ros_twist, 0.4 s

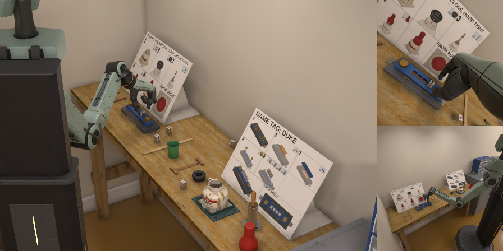R 713 -263 93, 3 -3 -100, 60 -80 4, 17, tips 19 31 149, 21 82 150, 8 51 88, -13 49 80. Base. Camera -1559 -460 1366, 86 0 -52, 0 -100 0

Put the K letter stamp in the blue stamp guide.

twist: {linear: {x: -0.058, y: -0.025, z: 0.012}, angular: {x: 0.01, y: 0.00, z: 0.68}}
gripper: {position: 0.017}
thumb: {thumb_x: 0.000, thumb_y: 0.000, thumb_z: 0.000}
index: {index_x: 0.000, index_y: 0.000, index_z: 0.000}
middle: {middle_x: -0.002, middle_y: 0.002, middle_z: 0.001}
ring: {ring_x: 0.000, ring_y: 0.000, ring_z: 0.000}
cmd_vel: {linear: {x: 0.000, y: 0.000}, angular: {z: 0.000}}
